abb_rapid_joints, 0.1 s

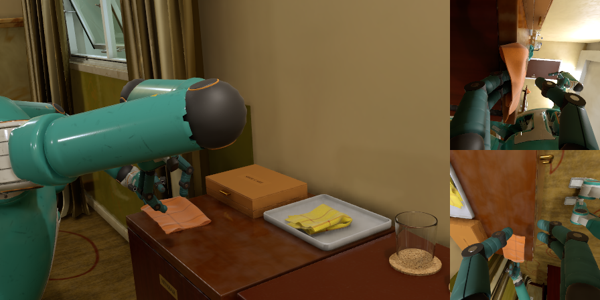R joints 106 75 -68 143 87 -78 -87, 368 -123 154, 25 17 -95, -97 -1 -26, 40, tips 0 -29 146, 12 28 147, -12 28 147. L joints 75 71 -100 68 22 76 -138, 495 246 18, 9 -99 -9, 1 -9 100, 34, tips 0 26 146, 12 -25 147, -12 -26 147. Torso joints 422. Base. Camera -34 -1065 520, 48 84 -26, 86 -51 -7
T_ROB_R: MoveAbsJ [105.8,74.6,-67.8,143.5,86.8,-77.9,-86.8], vmax, fine, tool0;
T_ROB_R: g_MoveTo 39.8;
T_ROB_R: Set_thumb [0.0,-28.9,145.6];
T_ROB_R: Set_index [11.5,28.0,146.7];
T_ROB_R: Set_middle [-11.5,27.9,146.9];
T_ROB_L: MoveAbsJ [75.1,70.5,-99.5,68.2,22.2,75.9,-138.3], vmax, fine, tool0;
T_ROB_L: g_MoveTo 34.0;
T_ROB_L: Set_thumb [0.0,25.6,145.8];
T_ROB_L: Set_index [11.5,-24.9,147.0];
T_ROB_L: Set_middle [-11.5,-26.1,146.6];
Set_torso [421.5];
Set_base [0.0,0.0,0.0];

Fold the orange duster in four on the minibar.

T_ROB_R: g_MoveTo 39.9;
T_ROB_R: Set_thumb [0.0,-29.0,145.6];
T_ROB_R: Set_index [11.5,28.1,146.7];
T_ROB_R: Set_middle [-11.5,28.0,146.8];
T_ROB_L: g_MoveTo 23.8;
T_ROB_L: Set_thumb [0.0,19.6,145.8];
T_ROB_L: Set_index [11.5,-18.9,147.0];
T_ROB_L: Set_middle [-11.5,-21.1,146.6];
Set_base [0.1,-0.2,0.0];
